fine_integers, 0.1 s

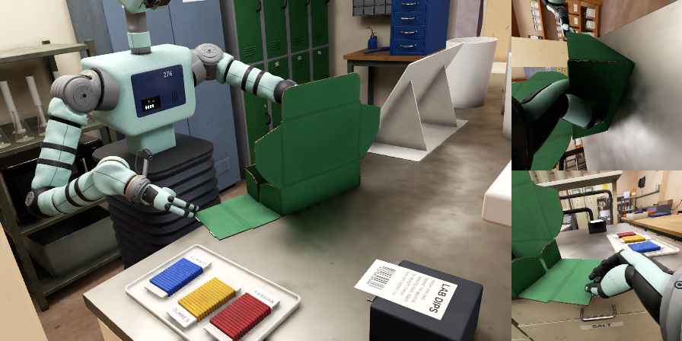R 492 -228 30, 36 73 -58, 92 -39 7, 7, tips 13 30 105, 18 49 105, 4 50 105. L 657 134 28, 59 -19 -78, 23 97 -6, 3, tips 9 -31 104, 18 -45 103, 7 -46 104. Base. Camera 1175 -693 456, -65 65 -39, 73 68 -9
49204,-22842,3044,-20239,-13917,-11008,727,1303,2967,10476,1760,4937,10498,371,4971,10523,65674,13406,2798,2634,24662,-1709,271,852,-3054,10378,1782,-4522,10336,727,-4649,10432,0,0,0

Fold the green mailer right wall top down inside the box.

48015,-23769,-362,-19383,-12441,-12083,785,1307,2946,10481,1761,4968,10535,372,4929,10573,65645,13376,1922,2726,24593,-1756,59,1780,-6818,8089,1656,-2577,9205,456,-3473,9865,4,-8,-1
